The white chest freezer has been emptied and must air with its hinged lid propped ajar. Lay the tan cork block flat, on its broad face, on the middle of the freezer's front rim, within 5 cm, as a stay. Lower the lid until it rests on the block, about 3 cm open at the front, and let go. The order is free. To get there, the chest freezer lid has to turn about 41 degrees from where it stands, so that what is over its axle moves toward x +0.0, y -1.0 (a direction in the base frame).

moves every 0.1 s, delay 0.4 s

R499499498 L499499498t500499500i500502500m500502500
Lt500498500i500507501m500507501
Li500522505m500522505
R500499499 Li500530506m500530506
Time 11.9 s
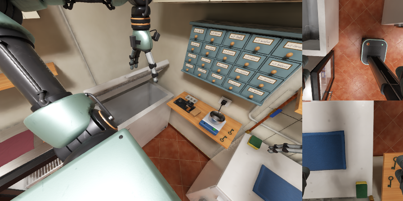C544 R654623282500600500435500576126t500425646i512574647m488574647e597592233 L492551347500600500565500424126t500575645i512426647m488426647e421497311

Li500530504m500530504
Li500530500m500530500
Li500529497m500529497
Li500524496m500524496
Li500517495m500517495
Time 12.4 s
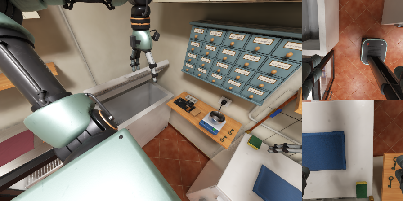C544 R654623282500600500435500576126t500425646i512574647m488574647e597592233 L492551347500600500565500424107t500573646i512449652m488449652e421497311

Li500509497m500509497
Lt500501500
hold
Lt500502500
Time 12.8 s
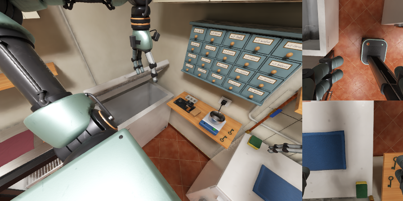C544 R654623282500600500435500576126t500425646i512574647m488574647e597591233 L492551347500600500565500424075t500573645i512481649m488481649e421497311

Lt500501500
hold
hold
L499498497
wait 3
L510505502497497496500
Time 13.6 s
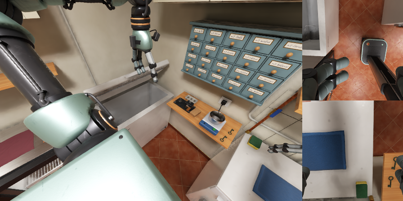C544 R654623282500600500435500576126t500425646i512574647m488574647e597591233 L492551347500600500565500424071t500575645i512487647m488487647e421497311

L522511506493493491500
L532516510490489487500
L539520514489487485500
L541522514488486484500
L542523514487485482500
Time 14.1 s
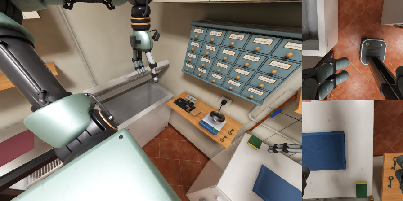C544 R654623282500600500435500576126t500425646i512574647m488574647e597591233 L494552347502600498566497425071t500575645i512487647m488487647e421497312

L541522513487484482500
L541524513486483481500
L541525513486482480500
L539525513486482480500
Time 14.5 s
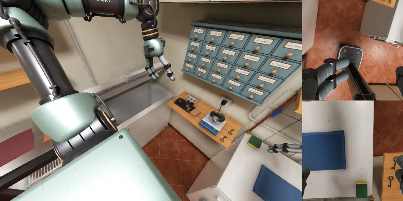C544 R654623282500600500435500576126t500425646i512574647m488574647e597591233 L510561353524596484575471441071t500575645i512487647m488487647e426501322

L536525512486481480500
L531524510487480481500
L525522508487479481500
L521521506487478481500
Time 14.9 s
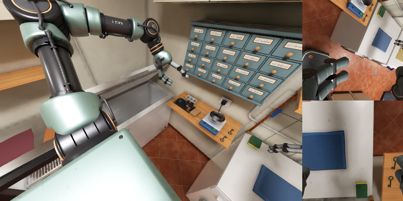C544 R654623282500600500435500576126t500425646i512574647m488574647e597592233 L529571359553581475575441469071t500575645i512487647m488487647e429510333

L514519505487477483500
L509518503488476485500
L504514502489478487500
L501511501490481490500
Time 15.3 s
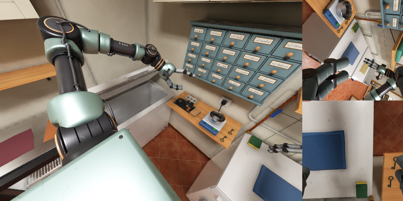C544 R654623282500600500435500576126t500425646i512574647m488574647e596592233 L543581365580557480559419504071t500575645i512487647m488487647e428523341

L500508500490483491500
L499505500490483492500
L497504501490483493500e491531494
L496503502492486495500e491536492
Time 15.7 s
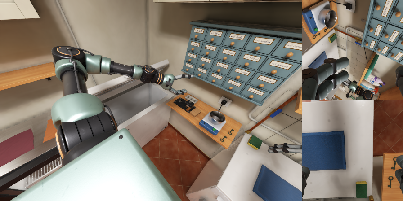C544 R654623282500600500435500576126t500425646i512574647m488574647e597592233 L549589368594535501532412535071t500575645i512487647m488487647e422543343

L496502501494491497500e494540491
L498501499496495499500e497536491
L499501499496496499500
L499501499496495499500
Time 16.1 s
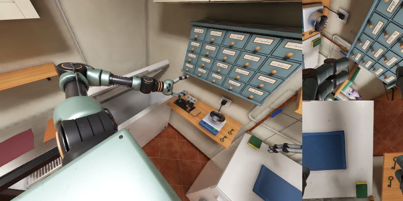C544 R654623282500600500435500576126t500425646i512574647m488574647e597592233 L549592370594525521510416554071t500575645i512487647m488487647e418557342

L499500499496495499500
L499500500496494499500
L501502504492491498500
L505504508488488497500
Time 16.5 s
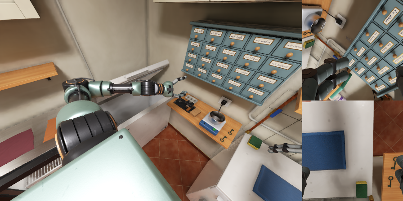C544 R654623282500600500435500576126t500425646i512574647m488574647e597592233 L549594371593524529502421561071t500575645i512487647m488487647e417573338

L510505510486488498500
L515506511486489499500
L522506513484489500500
L529506515482488501500
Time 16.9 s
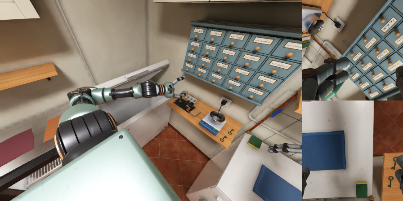C544 R654623282500600500435500576126t500425646i512574647m488574647e597592233 L549595373590525536494426567071t500575645i512487647m488487647e419586335

L536506516480489502500
L541507517480489503500
L546506517479488504500
L547506515479489506500
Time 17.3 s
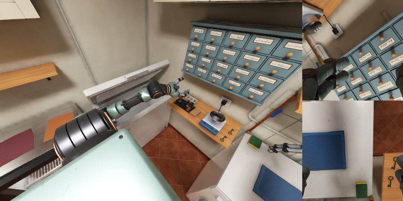C544 R654623282500600500435500576126t500425646i512574647m488574647e597591233 L556598379583532545479443580071t500575645i512487647m488487647e439612327

L547504512480489506500
L543502509482490506500
L539501507484491506500
L534500506487491505500
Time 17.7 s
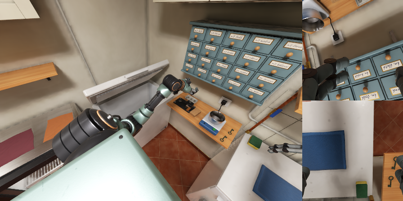C544 R654623282500600500435500576126t500425646i512574647m488574647e596592233 L573602387574549545467468589071t500575645i512487647m488487647e477620322

L527500503489492505500
L519500501492495504500
L510500500495497502500
hold
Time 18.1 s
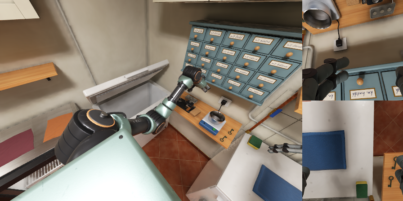C544 R653623282500600500435500576126t500425646i512574647m488574647e596592233 L592604392563567539457489589071t500575645i512487647m488487647e504607323

hold
hold
hold
hold
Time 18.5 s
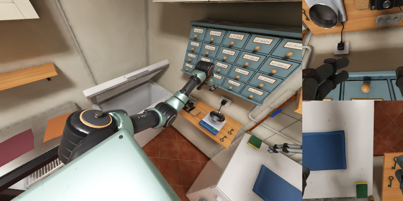C544 R653623282500600500435500576126t500425646i512574647m488574647e596592233 L601605393556576534450498586071t500575645i512487647m488487647e515595324

L499499500
hold
L498498500
hold
hold
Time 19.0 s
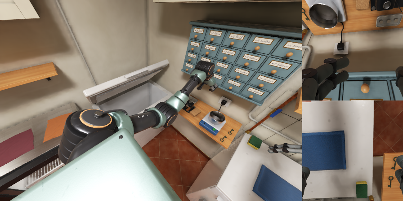C544 R653623282500600500435500576126t500425646i512574647m488574647e596592233 L601605393556576534449498586071t500575645i512487647m488487647e515595324

hold
R498502499 L499501499
R498506499e501504501 L499506499e501504500
R499511499e501510501 L499511499e502511501
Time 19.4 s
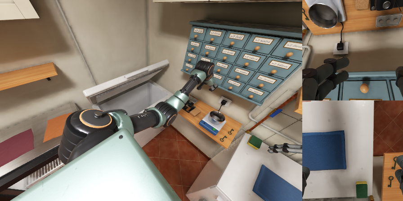C544 R653623282500600500435500576126t500425646i512574647m488574647e596592233 L601605393556576534449498586071t500575645i512487647m488487647e515595325

R499515499e502515501 L499516499e502516501
R499519499e501517501 L499518499e502518500
R499523499e501520500 L499523499e501520500
R499527499e500522500 L499527498e500523499
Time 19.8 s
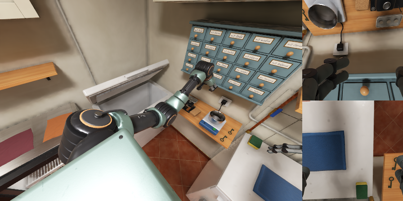C544 R653624282500600500435500576126t500425646i512574647m488574647e596591233 L601605393556576534449498586071t500575645i512487647m488487647e515595325

R499524499e501520500 L499524498e501521500
R499523498e501520500 L499522499e501520500
R499520499e501519501 L499519499e501518501
R498519499e501519501 L499519499e501519501
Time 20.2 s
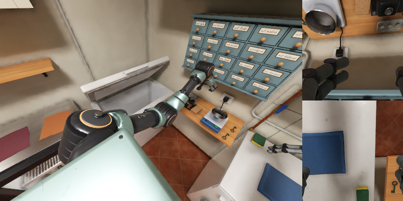C544 R653624282500600500435500576126t500425646i512574647m488574647e596591233 L601606393556576534449498586071t500575645i512487647m488487647e515594324

R498519499e501518501 L499519499e502519501
R499520499e501518501 L499520499e501519501
R499521499e501519501 L498521499e501520500
R499521499e501519501 L499521499e501519501
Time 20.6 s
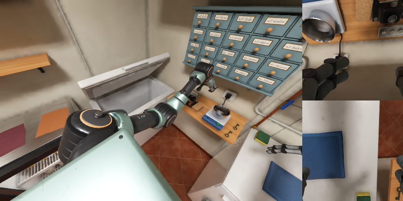C544 R653625282500600500435500576126t500425646i512574647m488574647e596591233 L601607393556576534449498586071t500575645i512487647m488487647e514595324

R499520499e501519501 L499520499e501519501
R499520499e501518501 L499519499e501519501
R499520499e501519501 L499519499e501519501
R499520499e501519501 L499520499e501519501
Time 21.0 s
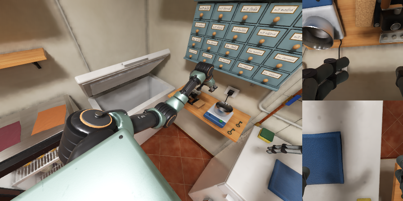C544 R653625282500600500435500576126t500425646i512574647m488574647e596593233 L601607393556576534449498586071t500575645i512487647m488487647e514596324

R499519499e501518501 L499519499e501519501
R499520499e501519501 L499521499e501520500
R499520499e501519501 L499520499e501520500
R499520499e501519501 L499520499e501519500
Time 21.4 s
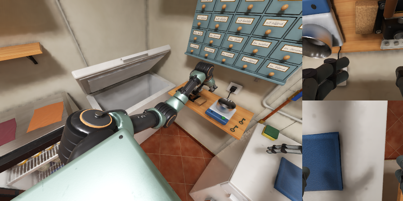C544 R653625282500600500435500576126t500425646i512574647m488574647e596591233 L601607393556576534449498586071t500575645i512487647m488487647e515595324

R499520499e501519500 L499520499e501519500
R499520499e501519500 L499520499e501519500
R499518499e501518501 L499518499e501518501
R499513499e502516501 L499513499e502516502
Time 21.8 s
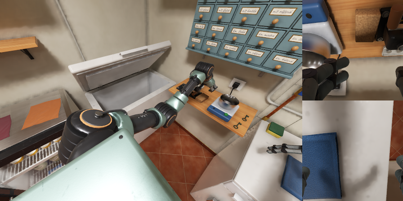C544 R653625282500600500435500576126t500425646i512574647m488574647e596591233 L601606393556576534449498586071t500575645i512487647m488487647e515595324

R499508499e502511501 L499508499e502511501
R499503499 L499502499
hold
hold
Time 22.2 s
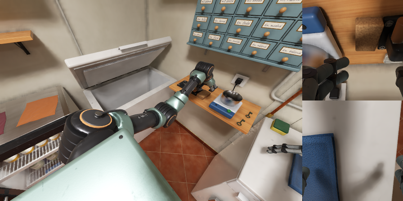C544 R653624282500600500435500576126t500425646i512574647m488574647e596591233 L601606393556576534449498586071t500575645i512487647m488487647e515595324

hold
hold
L505509503501499500500t500503499
L511517506
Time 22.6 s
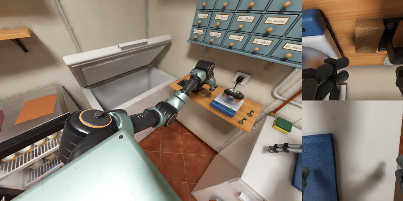C544 R653623282500600500435500576126t500425646i512574647m488574647e596592233 L601604393556576534449498586071t500575645i512487647m488487647e515595325

L514520507501499501500
L515520508501498500500
L513519508
L510518507500499500500
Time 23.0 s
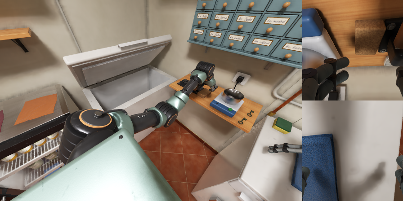C544 R653623282500600500435500576126t500425646i512574647m488574647e596592233 L603607394555576535449498586072t500577645i512487647m488487647e515595325

L508524506t500498501
L506528508t500495503
L504531509t500490506
L502534509t500483509
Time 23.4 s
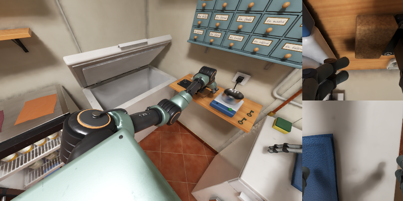C544 R653623282500600500435500576126t500425646i512574647m488574647e596592234 L609614398555575538447495585078t500582642i512487647m488487647e519591325

R500501505 L499536509t500489506
L496538509
L495539509
L493539511
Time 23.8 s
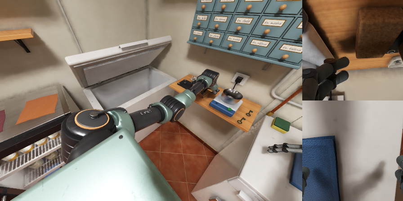C543 R654623283500600500435500576126t500425646i512574647m488574647e597592236 L614617402553573543445490583085t500589639i512487647m488487647e523585328

L491539512
Lt500490507
L488538512
Lt500488508
